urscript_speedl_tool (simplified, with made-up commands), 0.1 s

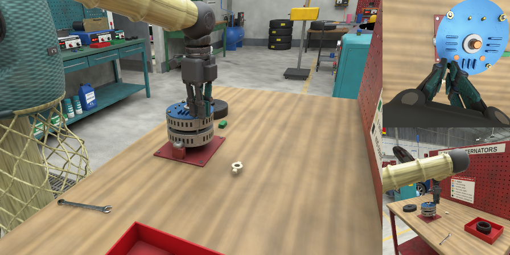R 13 271 687, 0 100 0, 66 0 76, 9. Camera 424, -2 42 91, 100 4 0

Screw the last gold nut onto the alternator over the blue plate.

speedl(in_tool([0.002, -0.024, 0.000, -0.03, 0.00, 1.91]), a=5)
rq_move(239)
